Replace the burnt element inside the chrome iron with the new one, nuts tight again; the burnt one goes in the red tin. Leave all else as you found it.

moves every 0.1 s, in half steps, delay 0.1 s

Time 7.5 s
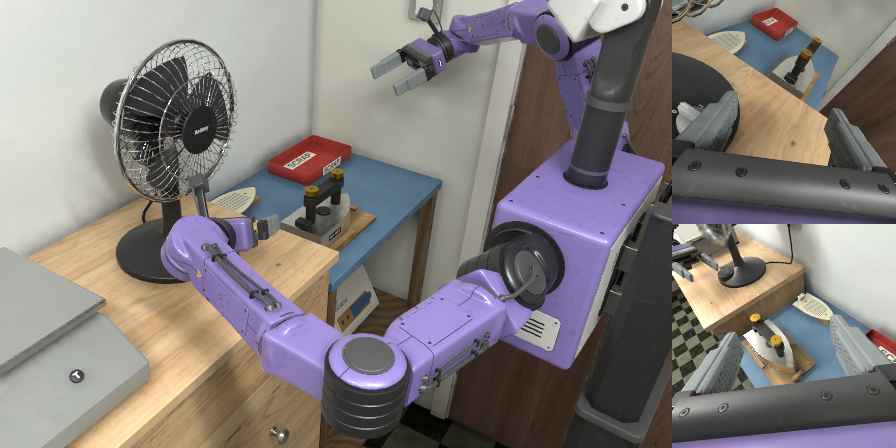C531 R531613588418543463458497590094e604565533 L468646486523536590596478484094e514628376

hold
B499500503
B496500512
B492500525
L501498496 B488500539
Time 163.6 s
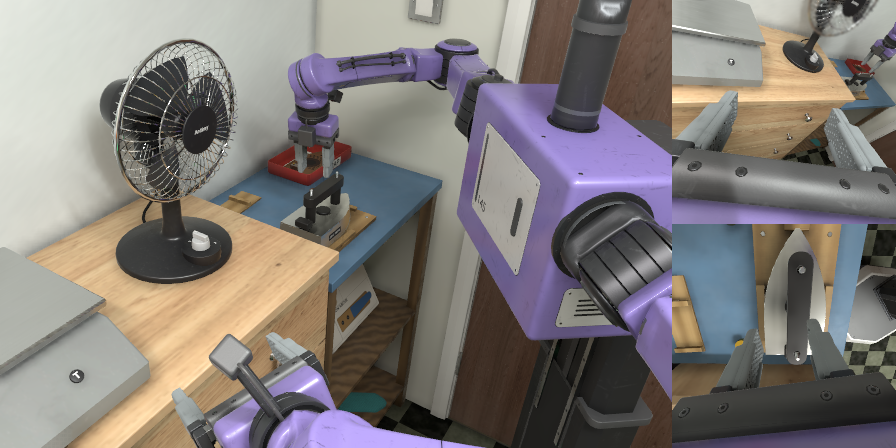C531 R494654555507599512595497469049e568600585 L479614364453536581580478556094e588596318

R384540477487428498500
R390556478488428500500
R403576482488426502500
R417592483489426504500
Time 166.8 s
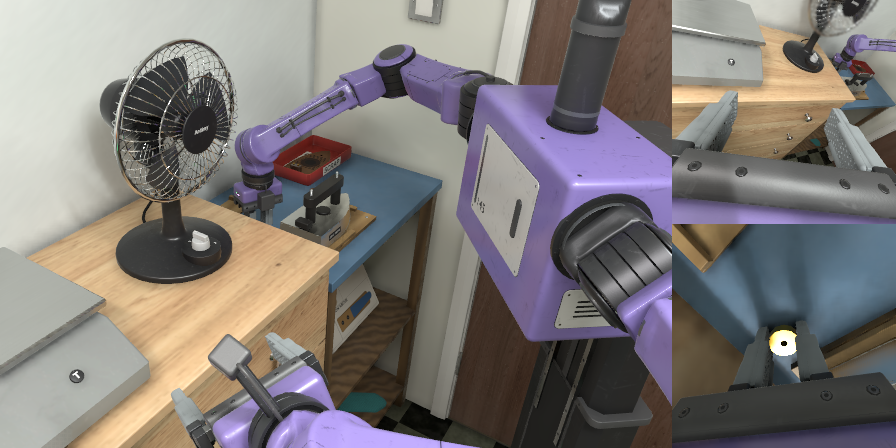C531 R466693550500600500583500556027e537603577 L479614364453536581580478556094e588596318

hold
R500486500
R500472500500498500500
R504448499500484500500
R508430499500464500500
R518414499500438500500
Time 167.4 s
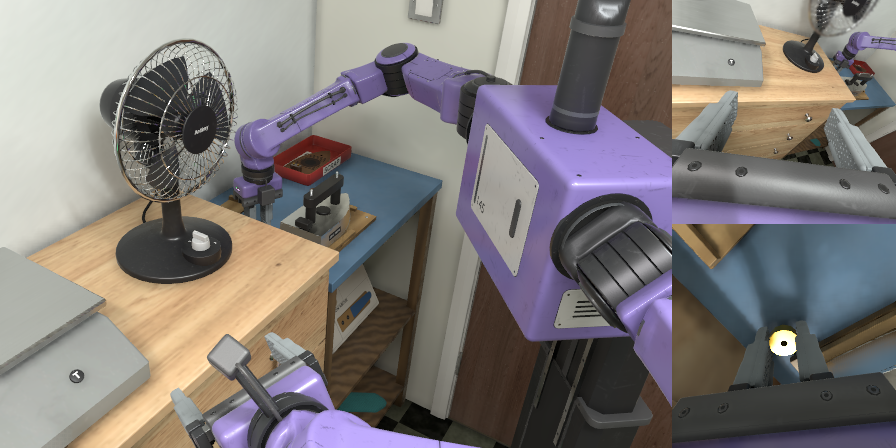C531 R466688550500600500581500559027e538602578 L478614365454536581580478556094e588596318

R530406496500416498500
R544406498500404498500
R552408496500396498500
R560412497500394500500
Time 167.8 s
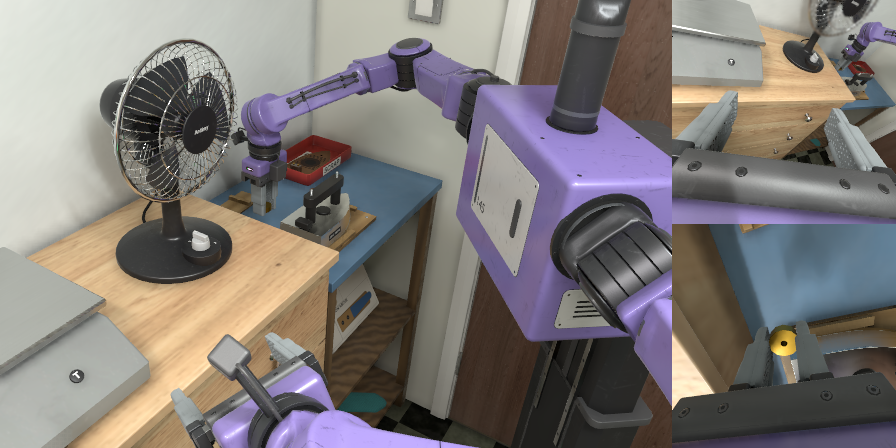C531 R470674549500600500549500587027e544600580 L478614364454536581580478556094e588596318

R566414496500392500500
R570418495500392500500
R574420494500392498500
R576424494500394498500
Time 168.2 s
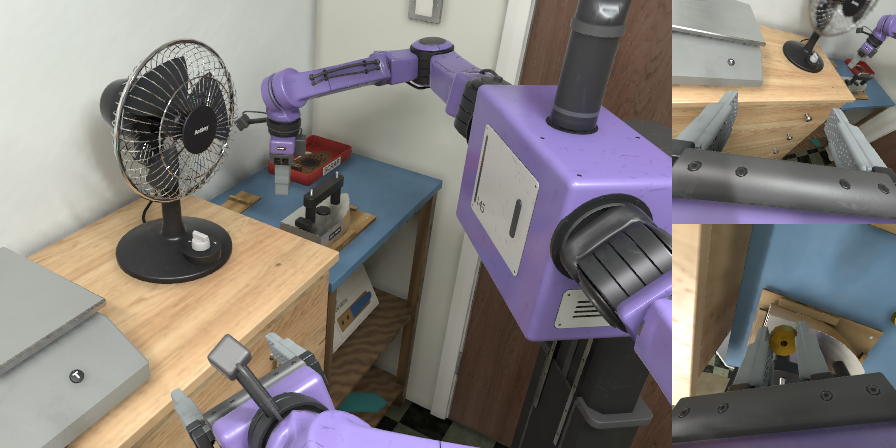C531 R480661548499600500494500600027e555599584 L479614365454536581580478556094e588596318

R576428494502396498500e565504510
R570442493502406498500e560502507
R564458494502420498500
R546482495500440498500
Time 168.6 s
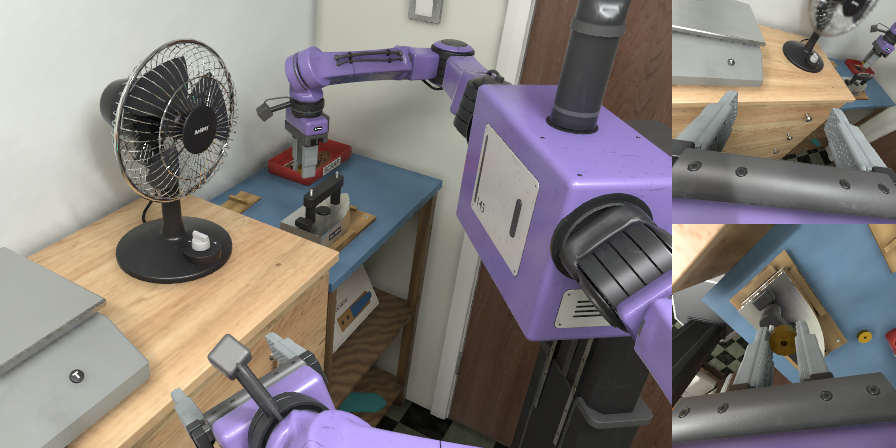C531 R491650547499600500444499583027e566600585 L479614365454536581580478556094e588596318

R530500498500458498500
R514508499500476498500
R506506501500488500500
R502502500
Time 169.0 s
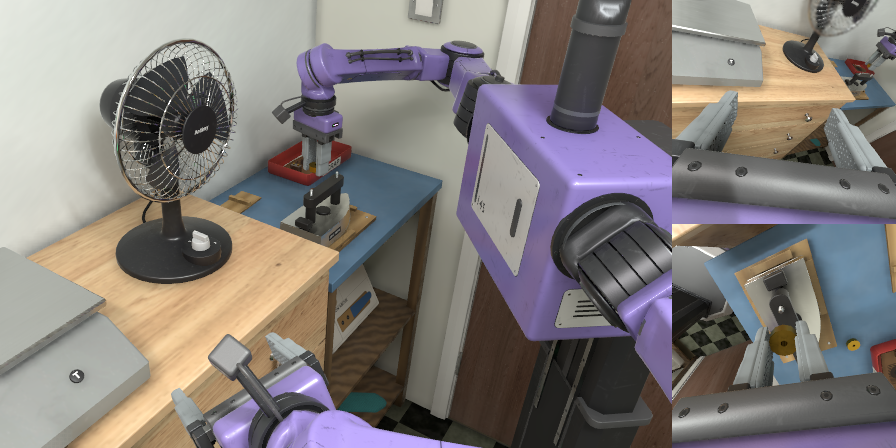C531 R496649547500600500427500568027e571601585 L479614365454536581580478556094e588596318

hold
hold
hold
R497508496
R495518493
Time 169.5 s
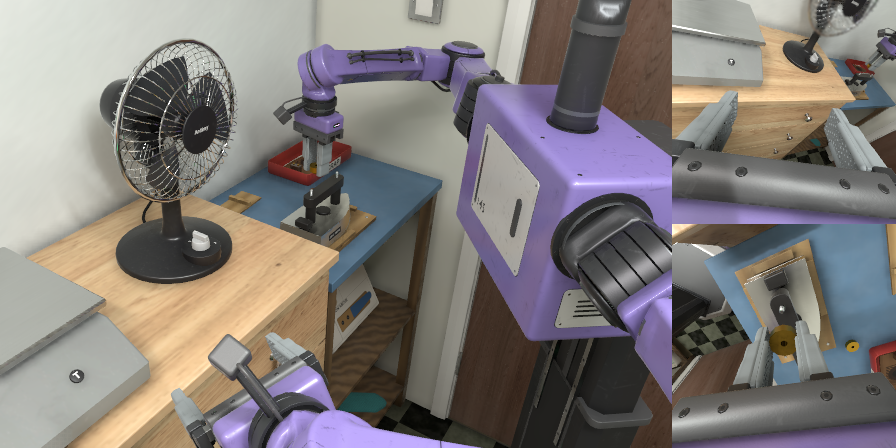C531 R496649547500600500426500567027e571601585 L479614364453536581580478556094e588596318

R492534487
R489544486
R490544488
R493538493
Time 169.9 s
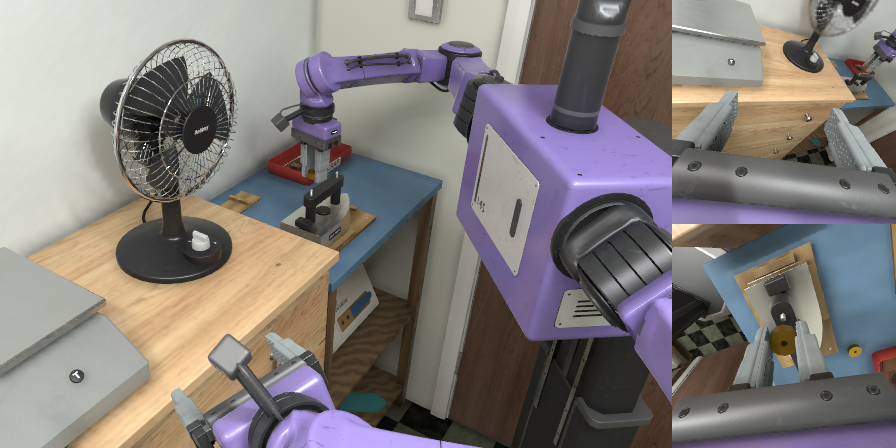C531 R495653546500600500426500567027e569601585 L479614364453536581580478556094e588596318

R497530496
R500524498
R500520500
R500518500
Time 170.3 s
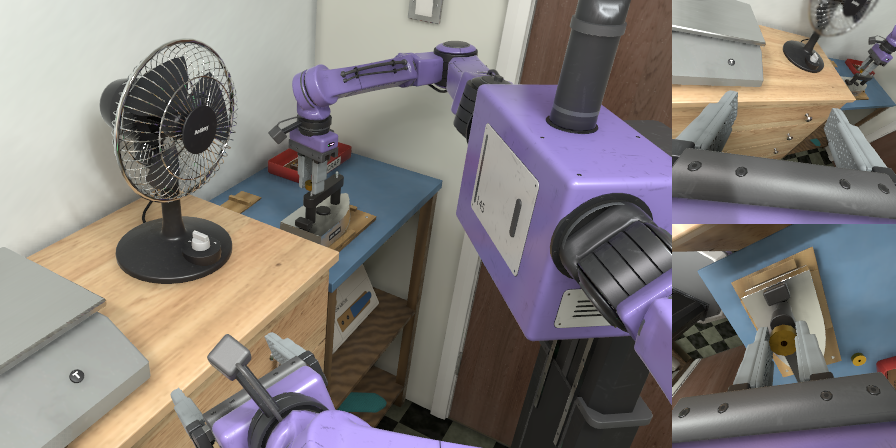C531 R494659545500600500426500567027e568601585 L479614364453536581580478556094e588596318

hold
hold
R500502500
hold
hold
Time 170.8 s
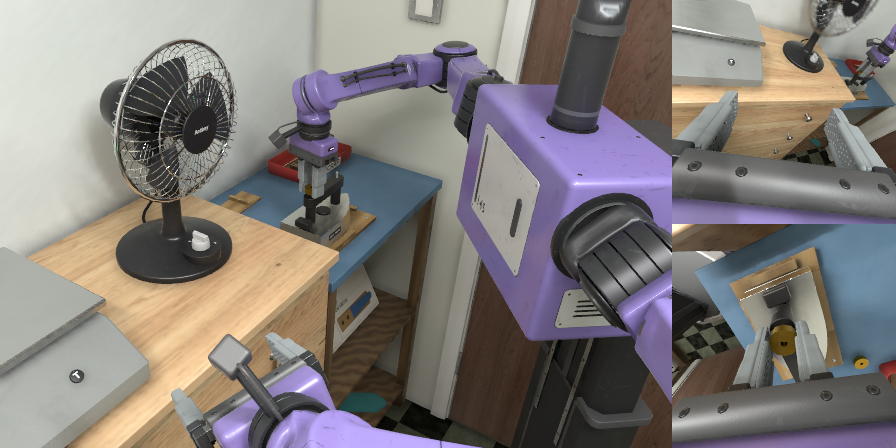C531 R494661545500600500426500567027e568601585 L479614364453536581580478556094e588596318

R500502500500546500500
R500502500500592500500
R500502500500632500500
R500502500500648500500
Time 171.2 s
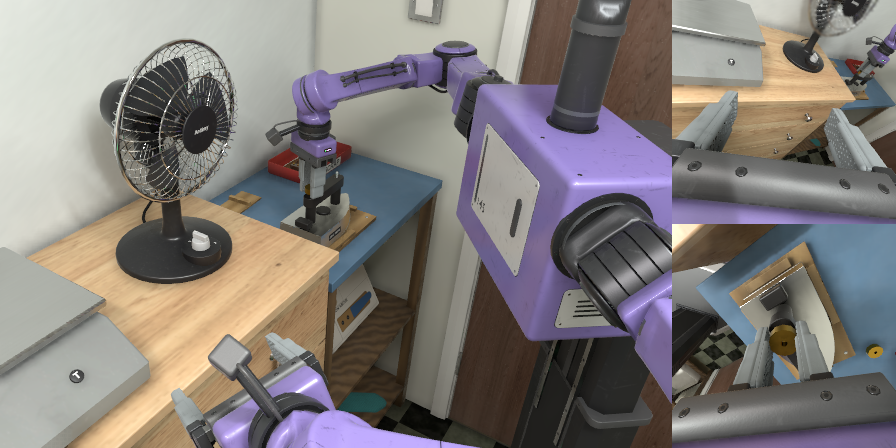C531 R494661545500600500445500584027e568601585 L479614364453536581580478556094e588596318

R500502500500656500500
R500502500500658500500
R500502500500658500500
R500502500500658500500
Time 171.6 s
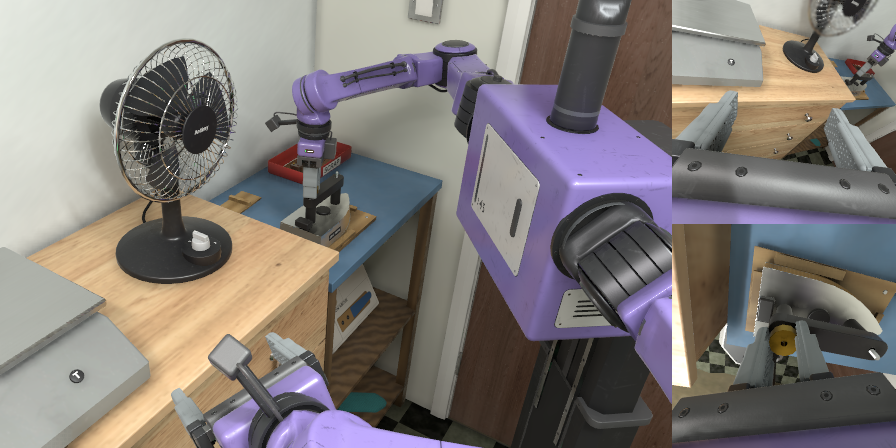C531 R494661545500600500523500597027e568600585 L479614364453536581580478556094e588596318

R500502500500658500500
R500502498500658500500
R500502498500656500500
R500502498500656500500
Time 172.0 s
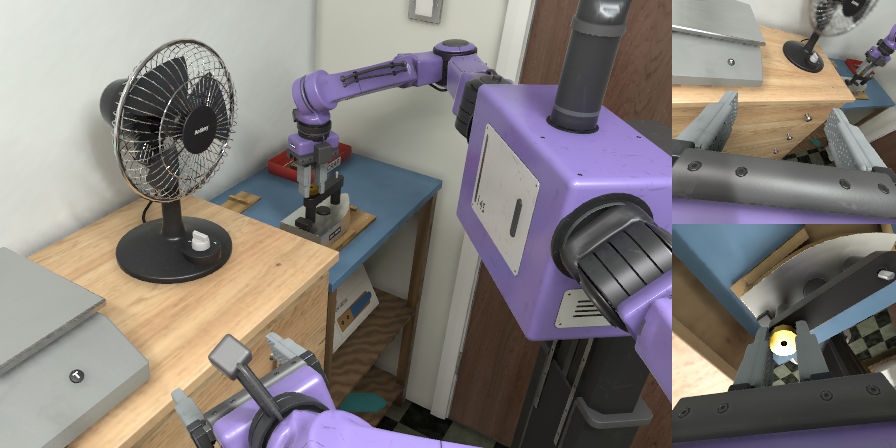C531 R494661545500600500588500548027e568600585 L479614365453536581580478556094e588596318

R500502498500656500500
R500502498500658500500
R500502498500658500500e498490500 Le500502500
R500502498500658500500
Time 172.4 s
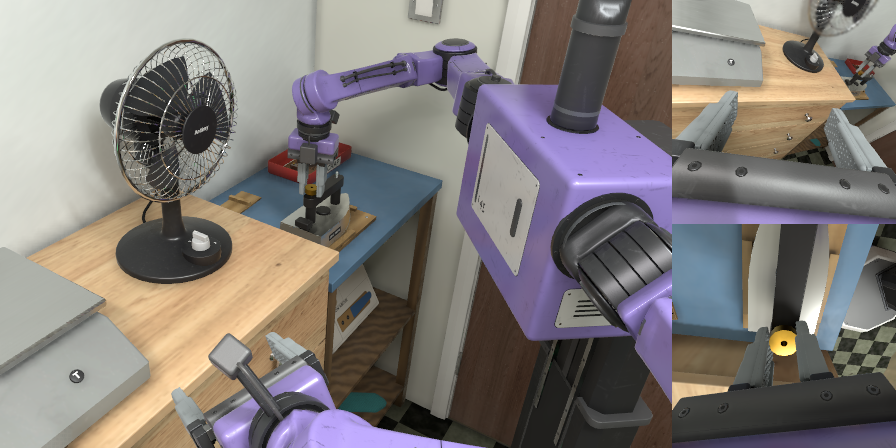C531 R495661545500600500594500467027e568600585 L479614365453536581580478556094e588596318

R500502498500656500500
R500502498500656500500
R500502498500656500500
R500502498500656500500
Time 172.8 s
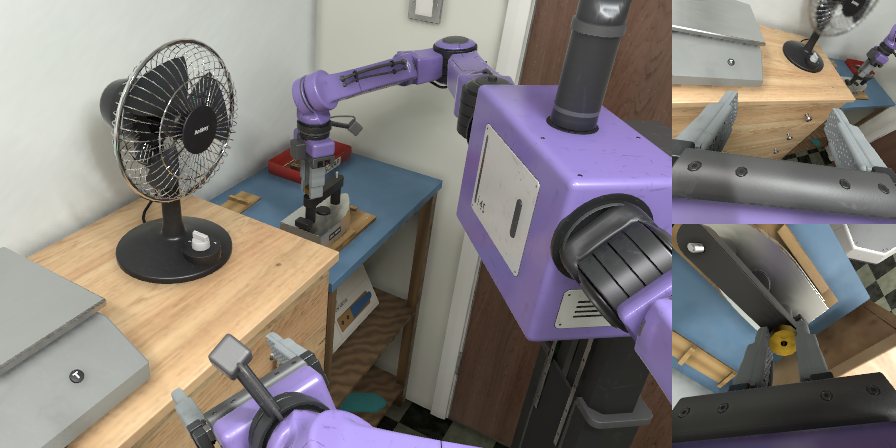C531 R495661545500600500539500408027e567598585 L479614365453536581580478556094e588596318

R500502498500658500500
R500502498500658500500
R498502500500658500500
R498502500500656500500
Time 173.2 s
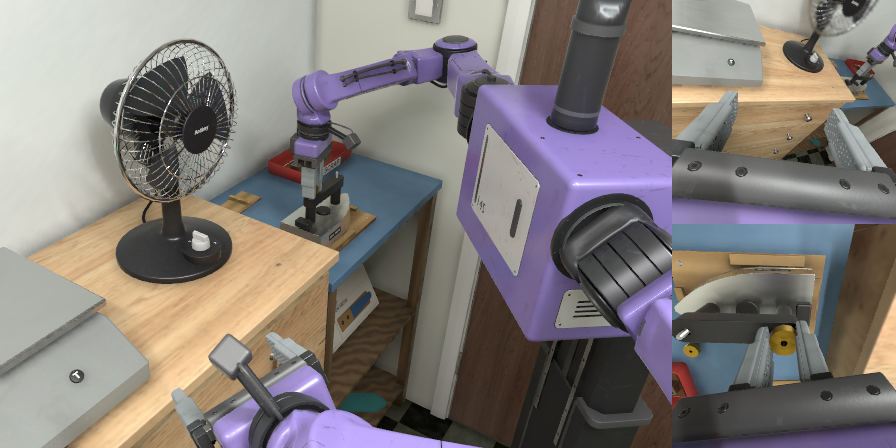C531 R495661545500600500458500409027e567598585 L479614365453536581580478556094e588596318

R500502500500656500500
R500502500500652500500
R500502500500626500500
R500502500500594500500
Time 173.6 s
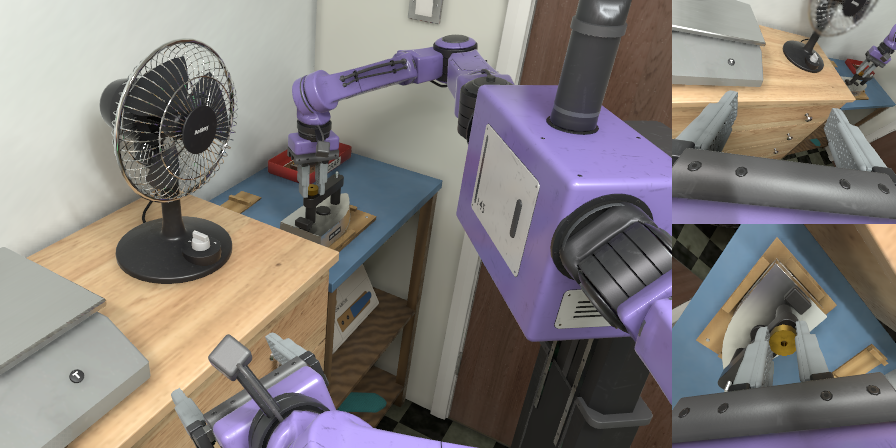C531 R495661545500600500405500469027e568598585 L479614364453536581580478556094e588596318

R500502500500556500500
hold
hold
hold
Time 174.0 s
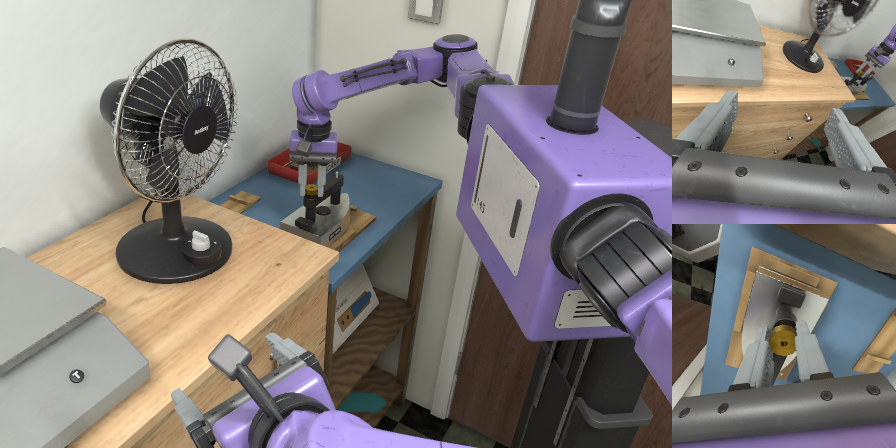C531 R494661545500600500400500501027e568598585 L479614364453536581580478556094e588596318

hold
hold
R500502500500500500515
hold
hold
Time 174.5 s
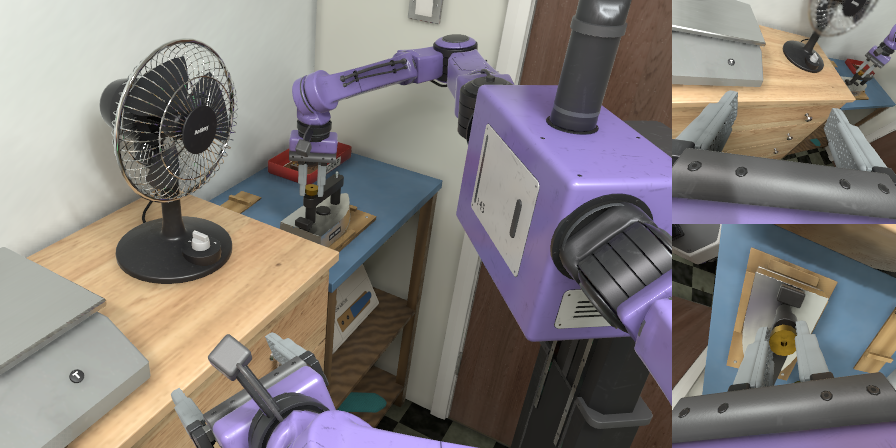C531 R494661545500600500400500502029e568597585 L479614364453536581580478556094e588596318

hold
R500500500500474500500
R500500500500430500500
R500500500500388500500
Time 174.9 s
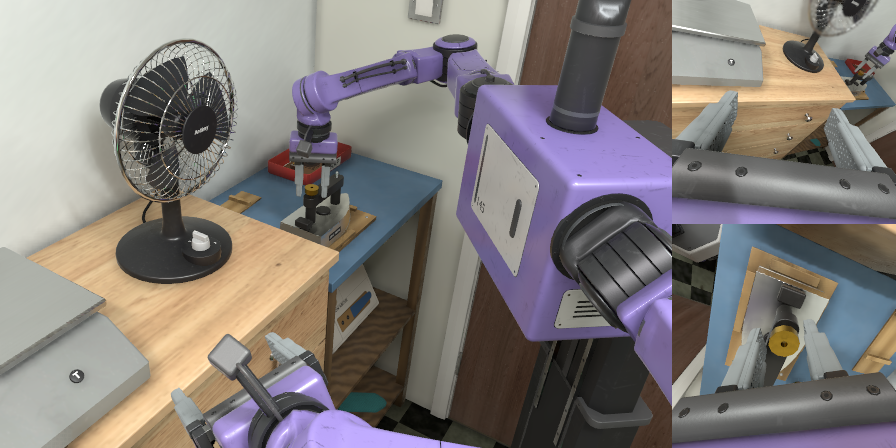C531 R495662545500600500400500496042e568598585 L479614364453536581580478556094e588596318

R500500500500362500500e498498500
R500500500500350500500
R500498500500346500500
R500498500500344500500
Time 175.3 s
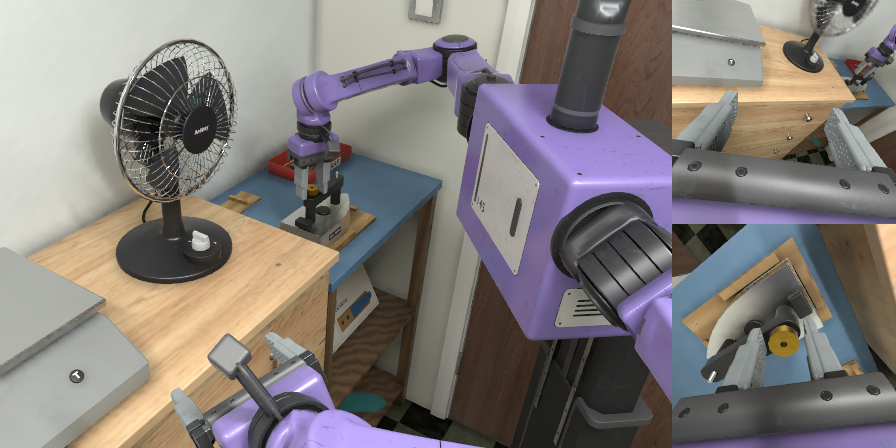C531 R494662545500600500427500432042e567598585 L479614365453536581580478556094e588596318

R500500500500344500500
R500500500500342500500
R500500500500342500500
R500500502500342500500
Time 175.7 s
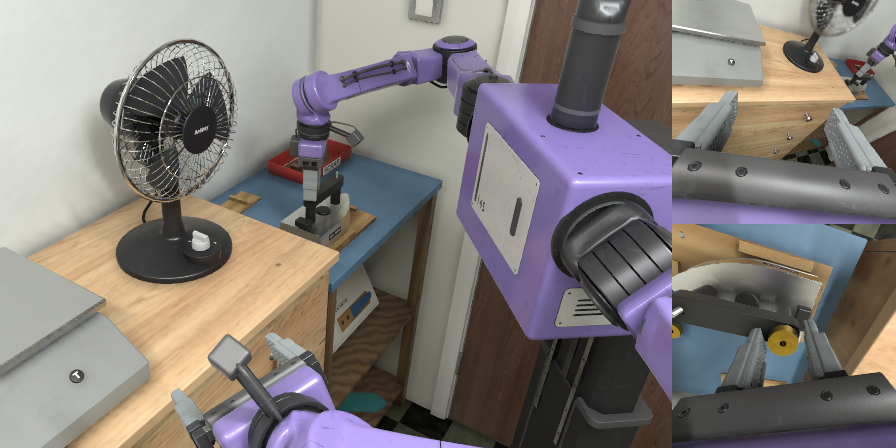C531 R494661545500600500501500400042e567598585 L479614364453536581580478556094e588596318

R500498500500344500500
R500500500500344500500
R500498500500344500500
R500500500500344500500
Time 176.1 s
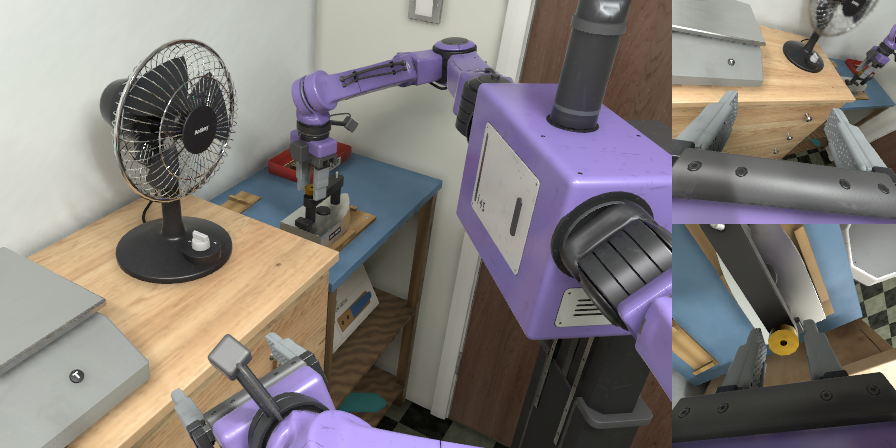C531 R494661545500600500575500434042e567599585 L479614364453536581580478556094e588596318

R500500500500344502500
R500500500500344502500
R500498500500344502500
R500498500500342500500e500498502
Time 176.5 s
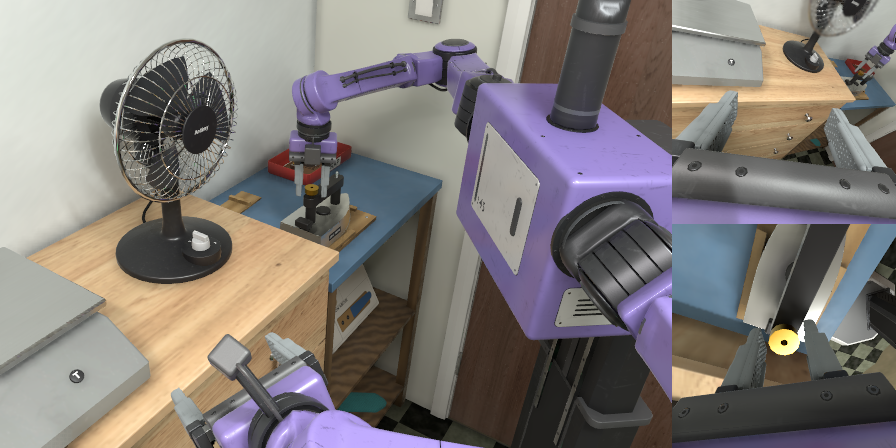C531 R494661545500600500599500511042e568600585 L479614364453536581580478556094e588596318

R500498500502342500500
R500500500502342500500
R500500500500344500500
R500500500500344500500
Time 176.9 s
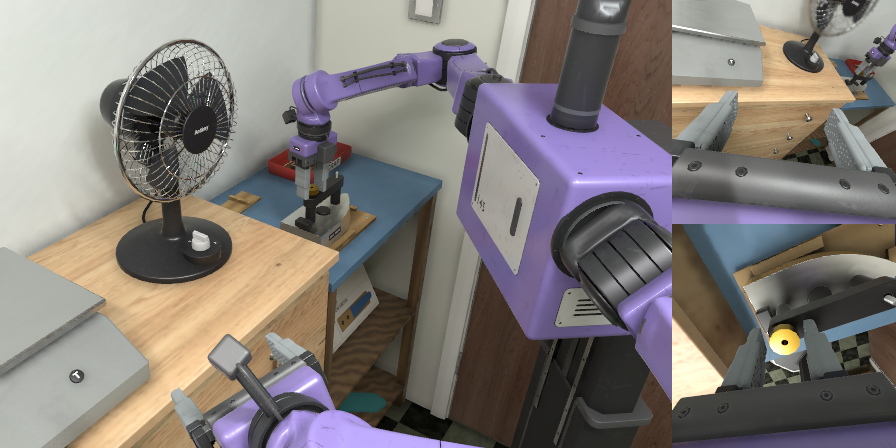C531 R494661545500600501559500581042e568600585 L479614364453536581580478556094e588596318

R500500500500344500500
R500500500500344500500
R500498500498344500500
R502500500500364500500
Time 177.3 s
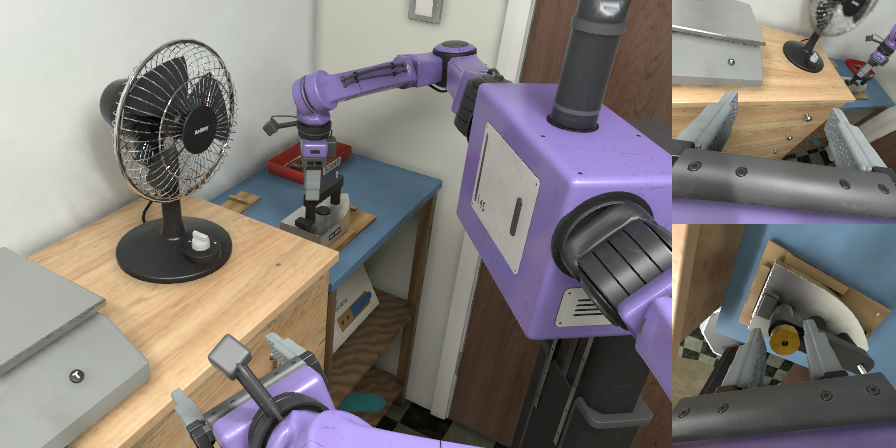C531 R494661545500600500480500598042e568600585 L479614364453536581580478556094e588596318

R500500500500400500500
R500500500500440500500
R500500500500470500500
hold
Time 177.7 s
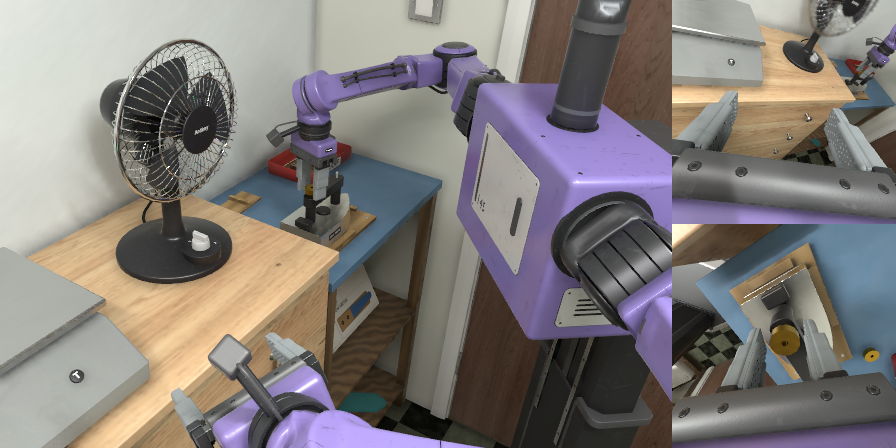C531 R494661545500600500433500574042e568601585 L479614364453536581580478556094e588596318

hold
R500500502500500500460
R500500502500500500460
R500500500500500500460
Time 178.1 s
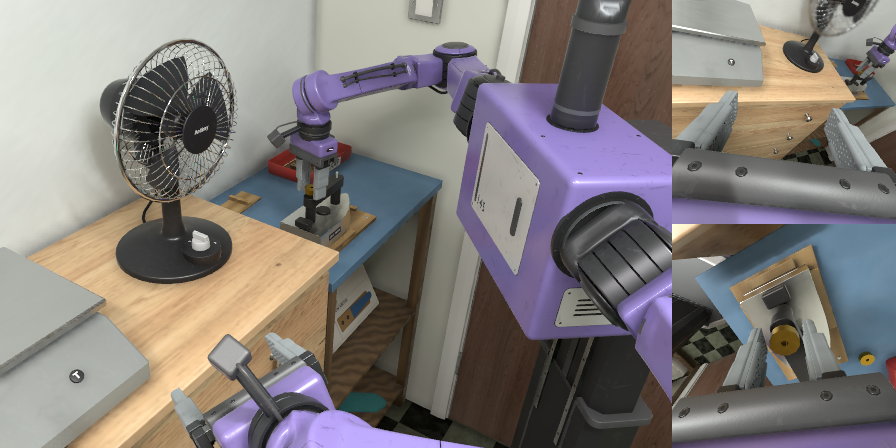C531 R494661545500600500430500572027e568601585 L479614364453536581580478556094e588596318

hold
R500500500500526500500
R500500500500570500500
R500500500500612500500
R500500500500638500500
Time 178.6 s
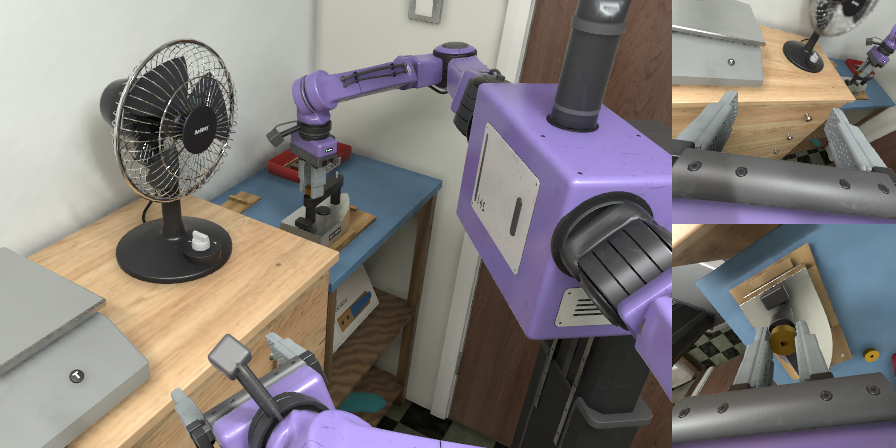C531 R494661545500600500439500579027e568601585 L479614365453536581580478556094e588596318

R500500500500650500500
R500500500500654500500
R500500500500656500500
R500500500500656500500
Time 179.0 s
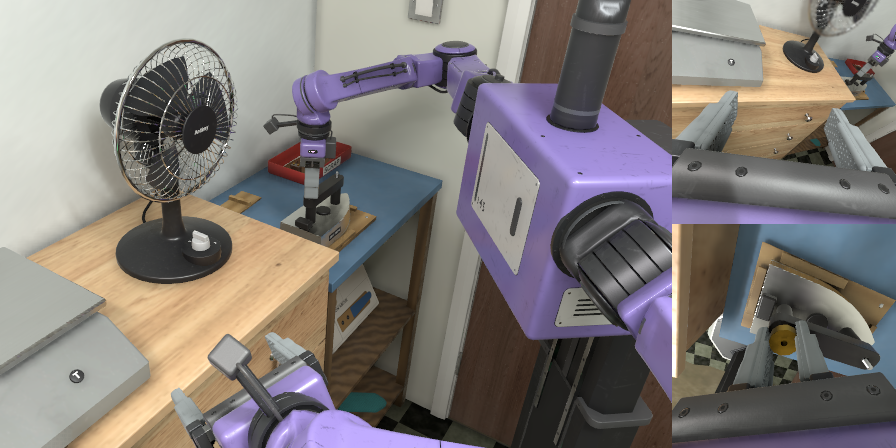C531 R494661545500600500510500600027e568601585 L479614365453536581580478556094e588596318

R500500500500658500500
R500500500500658500500e498490502
R500500500500658500500
R500500498500656500500
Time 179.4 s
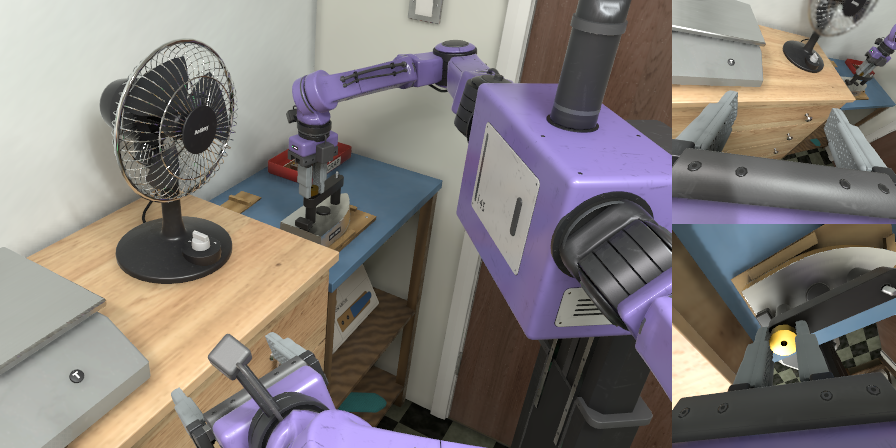C531 R494661545500600500580500560027e568600585 L479614365453536581580478556094e588596318

R500500498500656500500
R500500498500656500500
R500500498500656500500
R500500498500656500500
